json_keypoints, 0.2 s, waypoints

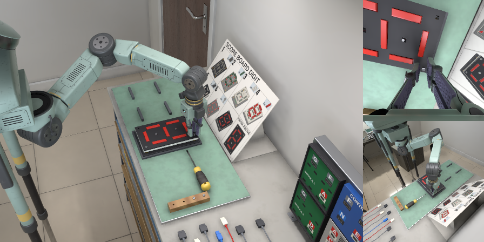R 757 -66 67, 0 0 -100, 98 22 1, 15. Base. Camera 333 -1082 1115, 26 69 -67, 94 -34 0
{"arm": {"points": [756.3, -66.7, 186.9, 739.8, -70.0, 66.8, 773.9, -62.2, 67.0]}, "base": [0.0, 0.0, 0.000]}

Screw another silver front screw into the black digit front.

{"arm": {"points": [755.3, -67.2, 186.4, 739.5, -72.5, 66.4, 771.9, -61.1, 66.5]}, "base": [-0.3, -0.4, 0.000]}
